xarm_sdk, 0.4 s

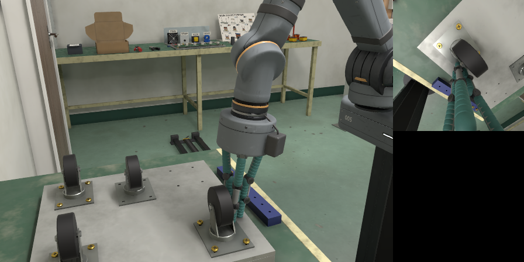R 529 122 826, 13 0 -99, 99 6 13, 14. Base. Camera 754 651 1215, -26 -90 -36, -96 29 -2
arm.set_servo_cartesian([529.4, 121.6, 826.1, 172.6, 0.7, 93.4])
arm.set_gripper_position(95)
base.move(0.0, 0.0, 0.0)

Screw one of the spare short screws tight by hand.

arm.set_servo_cartesian([528.6, 124.6, 826.1, 172.7, 0.0, 79.0])
arm.set_gripper_position(197)
